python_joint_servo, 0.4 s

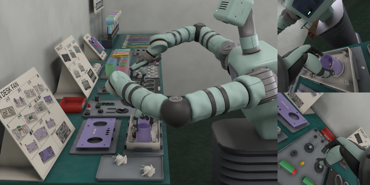R joints 85 94 -65 125 -131 74 -141, 521 -293 132, 0 0 -100, 100 0 0, 15, tips 13 20 104, 13 59 105, 5 37 62. L joints 85 49 -59 88 156 -113 -47, 481 100 76, 0 0 -100, 79 62 0, 35, tips 14 -6 105, 12 -69 105, 5 -38 52. Torso joints 151. Base. Camera 441 1458 618, 4 -96 -29, -100 -4 -1
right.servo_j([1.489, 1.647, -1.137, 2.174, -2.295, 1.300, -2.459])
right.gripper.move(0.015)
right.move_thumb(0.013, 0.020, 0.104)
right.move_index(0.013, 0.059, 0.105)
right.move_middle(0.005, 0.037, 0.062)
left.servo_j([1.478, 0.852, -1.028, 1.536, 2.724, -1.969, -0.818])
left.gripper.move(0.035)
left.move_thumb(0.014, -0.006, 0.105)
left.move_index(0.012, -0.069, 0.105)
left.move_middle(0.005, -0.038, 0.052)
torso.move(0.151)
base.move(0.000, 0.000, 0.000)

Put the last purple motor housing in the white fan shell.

right.servo_j([1.490, 1.649, -1.136, 2.175, -2.294, 1.302, -2.460])
left.servo_j([1.472, 0.850, -1.029, 1.536, 2.717, -1.967, -0.821])
left.gripper.move(0.036)
left.move_thumb(0.014, -0.005, 0.104)
left.move_index(0.012, -0.070, 0.105)
